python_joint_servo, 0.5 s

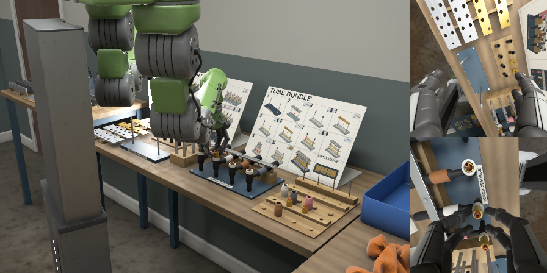R joints -50 17 36 53 130 134 -7, 409 193 954, 0 0 -100, -99 -12 0, 23, tips 19 -20 147, 18 20 147, -18 19 147, -18 -19 147. L joints 60 -6 83 38 114 155 -132, 301 589 1068, 0 0 -100, 100 -9 0, 126, tips 18 74 147, 18 -74 147, -18 -74 147, -18 74 147. Torso joints 804. Base. Camera -263 -995 1529, 44 82 -35, 88 -48 0
right.servo_j([-0.869, 0.292, 0.632, 0.925, 2.274, 2.343, -0.123])
right.gripper.move(0.023)
right.move_thumb(0.019, -0.020, 0.147)
right.move_index(0.018, 0.020, 0.147)
right.move_middle(-0.018, 0.019, 0.147)
right.move_ring(-0.018, -0.019, 0.147)
left.servo_j([1.056, -0.100, 1.455, 0.663, 1.986, 2.706, -2.300])
left.gripper.move(0.126)
left.move_thumb(0.018, 0.074, 0.147)
left.move_index(0.018, -0.074, 0.147)
left.move_middle(-0.018, -0.074, 0.147)
left.move_ring(-0.018, 0.074, 0.147)
torso.move(0.804)
base.move(0.000, 0.000, 0.000)

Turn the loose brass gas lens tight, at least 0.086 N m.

right.servo_j([-0.876, 0.137, 0.868, 0.821, 2.294, 2.309, -1.312])
right.move_index(0.018, 0.019, 0.147)
left.servo_j([1.056, -0.100, 1.454, 0.663, 1.987, 2.705, -2.300])
